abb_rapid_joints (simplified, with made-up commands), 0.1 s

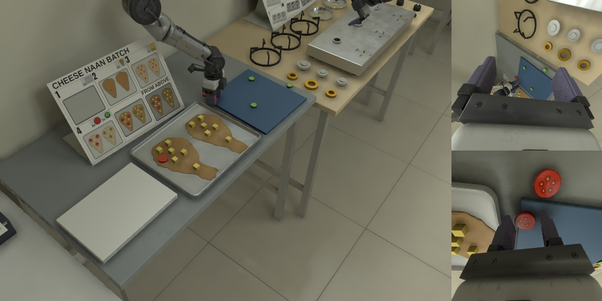R joints 15 53 -96 101 14 -48 41, 131 -291 30, 0 0 -100, -69 73 0, 43. L joints 11 64 -55 129 87 -84 -12, 156 247 292, -64 -31 -71, 64 30 -71, 94. Torso joints 687. Base. Camera 1310 -779 1065, -63 29 -72, 41 91 1
T_ROB_R: MoveAbsJ [14.8,52.8,-95.5,101.4,14.0,-48.4,40.6], v10, fine, tool0;
T_ROB_R: g_MoveTo 43.3;
T_ROB_L: MoveAbsJ [10.7,64.4,-55.4,129.3,87.3,-84.2,-12.0], v10, fine, tool0;
T_ROB_L: g_MoveTo 94.0;
Set_torso [686.8];
Set_base [0.0,0.0,0.0];

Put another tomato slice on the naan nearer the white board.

T_ROB_R: MoveAbsJ [14.6,52.4,-95.5,100.5,13.9,-48.0,40.6], v50, fine, tool0;
